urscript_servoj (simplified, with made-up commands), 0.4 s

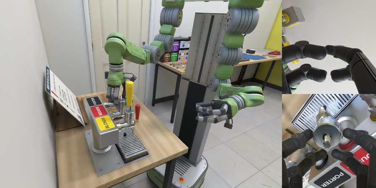R joints -13 28 35 49 119 149 104, 609 -73 241, 0 -1 -100, 88 47 0, 45, tips 18 -32 146, 18 29 146, -18 11 143, -18 -11 143. L joints 40 -7 -7 125 93 -80 -151, 520 282 293, 92 -36 -16, 40 85 35, 0, tips 0 0 146, 18 -11 108, -18 -11 108, -18 11 108. Torso joints 833. Base. Camera 998 455 605, -64 -62 -45, -71 70 4
right: servoj([-0.2328, 0.4920, 0.6177, 0.8611, 2.0773, 2.5945, 1.8231])
right: rq_move(164)
right: set_thumb([0.018, -0.032, 0.146])
right: set_index([0.018, 0.029, 0.146])
right: set_middle([-0.018, 0.011, 0.143])
right: set_ring([-0.018, -0.011, 0.143])
left: servoj([0.7004, -0.1243, -0.1232, 2.1807, 1.6181, -1.3941, -2.6312])
left: rq_move(255)
left: set_thumb([0.000, 0.000, 0.146])
left: set_index([0.018, -0.011, 0.108])
left: set_middle([-0.018, -0.011, 0.108])
left: set_ring([-0.018, 0.011, 0.108])
set_torso([0.833])
set_base([0.000, 0.000, 0.0000])

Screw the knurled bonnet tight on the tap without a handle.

right: servoj([-0.2519, 0.5138, 0.6964, 0.6999, 2.1826, 2.4644, 1.0323])
right: rq_move(162)
right: set_thumb([0.019, -0.032, 0.146])
right: set_index([0.018, 0.030, 0.146])
right: set_middle([-0.018, 0.030, 0.146])
right: set_ring([-0.018, -0.029, 0.146])
left: set_thumb([0.000, -0.001, 0.146])
left: set_index([0.018, -0.012, 0.109])
left: set_middle([-0.018, -0.012, 0.108])
left: set_ring([-0.018, 0.011, 0.109])
set_base([0.000, 0.000, -0.0001])
